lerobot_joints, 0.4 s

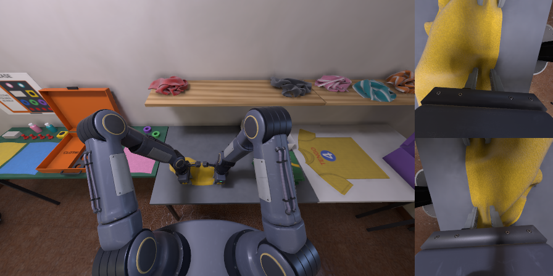R joints -25 57 -15 111 17 16 -90, 407 -43 17, 0 21 -98, 100 0 0, 27. L joints 4 52 9 114 -47 21 -42, 407 101 17, 1 -21 -98, -100 0 -1, 27. Torso joints 521. Base. Head 0 48. Camera 51 1 773, 67 0 -74, 0 -100 0
{"right_j1.pos": -25.3, "right_j2.pos": 56.6, "right_j3.pos": -15.1, "right_j4.pos": 110.7, "right_j5.pos": 17.3, "right_j6.pos": 16.4, "right_j7.pos": -90.1, "right_grip.pos": 24, "left_j1.pos": 3.7, "left_j2.pos": 51.8, "left_j3.pos": 9.4, "left_j4.pos": 113.7, "left_j5.pos": -47.4, "left_j6.pos": 21.1, "left_j7.pos": -42.4, "left_grip.pos": 25, "t1.pos": 521.1, "forward.pos": 0.0, "left.pos": 0.0, "turn_left.pos": 0.0, "pan.pos": 0.1, "tilt.pos": 47.9}

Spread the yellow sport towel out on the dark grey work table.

{"right_j1.pos": -25.1, "right_j2.pos": 56.9, "right_j3.pos": -15.0, "right_j4.pos": 110.7, "right_j5.pos": 17.3, "right_j6.pos": 16.1, "right_j7.pos": -90.2, "right_grip.pos": 21, "left_j1.pos": 3.7, "left_j2.pos": 52.0, "left_j3.pos": 9.1, "left_j4.pos": 113.8, "left_j5.pos": -47.6, "left_j6.pos": 20.7, "left_j7.pos": -42.3, "left_grip.pos": 19, "t1.pos": 520.7, "forward.pos": 0.0, "left.pos": 0.1, "turn_left.pos": 0.0, "pan.pos": 0.3, "tilt.pos": 47.9}
